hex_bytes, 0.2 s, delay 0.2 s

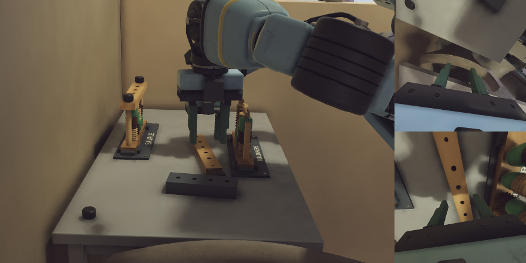R 34 442 1306, 0 100 0, 98 0 17, 60. L 28 282 832, 0 100 0, 99 0 16, 44. Base. Camera 504, 1 31 95, 100 -3 0

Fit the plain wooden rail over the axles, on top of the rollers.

8008028F18008008007368008008008008008009A6800800800
